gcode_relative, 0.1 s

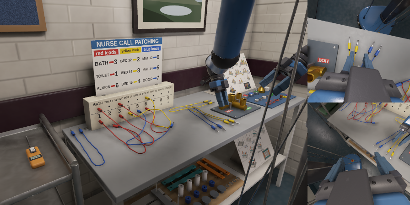R 285 33 1042, -6 68 -73, 100 9 0, 94. L 504 152 887, -29 -29 -91, -73 69 1, 29. Base. Camera -560 358 1269, 93 14 -35, 15 -99 0

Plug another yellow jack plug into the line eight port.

T2 G91 G1 X0.3 Y-3.1 Z-0.6 A-0.1 B-0.2 C-0.1 S29.3
